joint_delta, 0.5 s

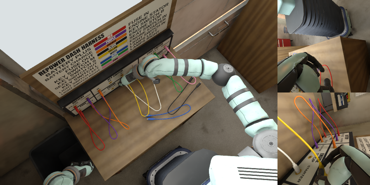R joints 82 37 -60 76 95 -57 -31, 645 -9 122, 50 -2 -87, 3 100 -1, 1, tips 15 28 91, 15 47 92, 6 38 53. L joints 58 103 -51 117 138 -70 -96, 445 344 144, 60 3 -80, 52 74 42, 10, tips 14 -23 90, 14 -56 91, 5 -36 63. Torso joints 208. Base. Camera 302 155 1075, 25 -18 -95, -59 -81 0

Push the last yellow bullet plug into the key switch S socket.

R499500500498500501498499t502517490i504484489m500500500 L500499500500500500501500t500500500i499500500m500500500 B500500500
